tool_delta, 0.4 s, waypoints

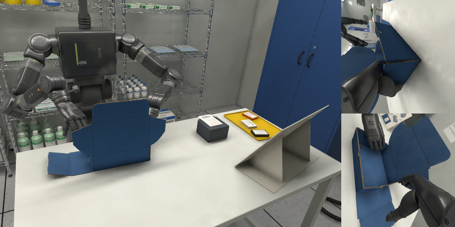R -337 535 828, -4 97 -25, 91 -7 -40, 96, tips 15 -10 123, 21 102 125, 4 104 125, -13 103 122, -27 101 104. L -70 632 908, 34 75 -56, 89 -7 44, 4, tips 12 -38 123, 21 -57 123, 4 -57 124, -12 -58 121, -27 -58 109. Base. Camera 658, 3 45 89, 100 -6 0

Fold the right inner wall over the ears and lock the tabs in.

R474474496517522535500t500498499i500503499m500503500r500504500l499504498 L510501511499502501496t507473488i500511496m500506498r500503499l500500500 B500500500
